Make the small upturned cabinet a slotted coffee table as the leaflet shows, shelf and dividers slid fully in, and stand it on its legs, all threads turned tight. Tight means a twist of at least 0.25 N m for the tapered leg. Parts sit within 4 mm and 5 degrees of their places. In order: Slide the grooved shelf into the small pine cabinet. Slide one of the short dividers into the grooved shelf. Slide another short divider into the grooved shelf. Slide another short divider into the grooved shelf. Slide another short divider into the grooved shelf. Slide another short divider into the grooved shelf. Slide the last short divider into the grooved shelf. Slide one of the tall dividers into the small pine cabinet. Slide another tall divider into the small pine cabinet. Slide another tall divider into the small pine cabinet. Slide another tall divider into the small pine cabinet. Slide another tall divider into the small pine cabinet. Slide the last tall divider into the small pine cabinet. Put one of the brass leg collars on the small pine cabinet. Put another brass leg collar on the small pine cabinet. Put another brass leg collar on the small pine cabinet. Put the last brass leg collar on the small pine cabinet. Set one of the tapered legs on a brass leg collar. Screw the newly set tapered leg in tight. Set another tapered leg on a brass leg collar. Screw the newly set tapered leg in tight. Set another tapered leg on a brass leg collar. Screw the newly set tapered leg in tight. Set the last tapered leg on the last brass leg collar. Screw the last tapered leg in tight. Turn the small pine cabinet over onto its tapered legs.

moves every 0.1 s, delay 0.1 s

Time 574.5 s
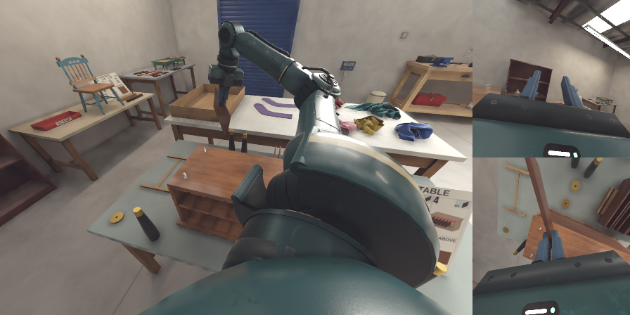C539 R482555397479597507592518534005e550529353 L361495233428454551558500582042e406548135 E440539

R462489460499485502500e487489502
R465490457499485502500e487490502
R467492455499484502500e486490502
R470493453498484502500e488491501
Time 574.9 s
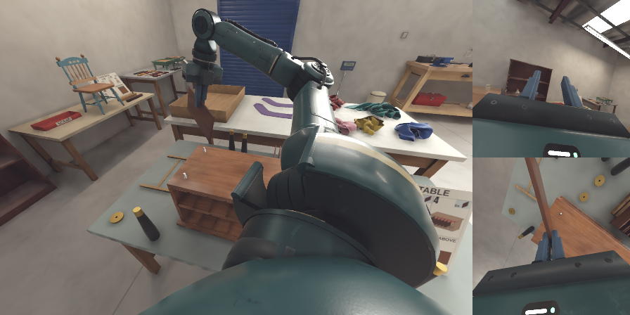C539 R466550379475597500581521554005e544525354 L361495233428454551558500582042e406548135 E440539

R473494451497484501500
R477496449497483501500
R480497447497483501500
R485497448497483500500
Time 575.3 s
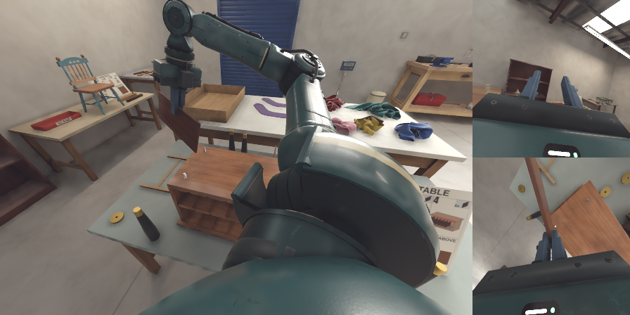C539 R455548357474596491565524572005e538521354 L361495233427454551558500582042e406548135 E440539

R489498451497484500500e488490499
R492499461498488500500
R495499474499492500500
R498500487499496500500
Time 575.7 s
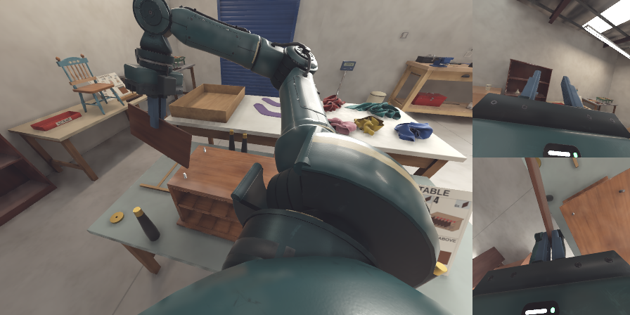C539 R450547338477596483549526583005e533518354 L361495233428454551558500582042e406548135 E440539

hold
hold
hold
R499500498496500500500
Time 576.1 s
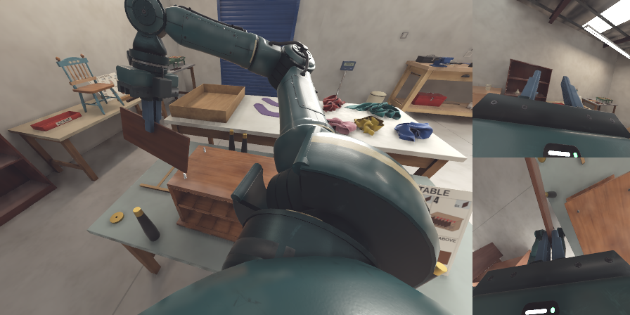C539 R450547336477596482547527584005e533518354 L361495233428454551558500582042e406548135 E440539

R498499495491501499500
R499499496488502499500
R500499497486503499500
R501499499488503499500
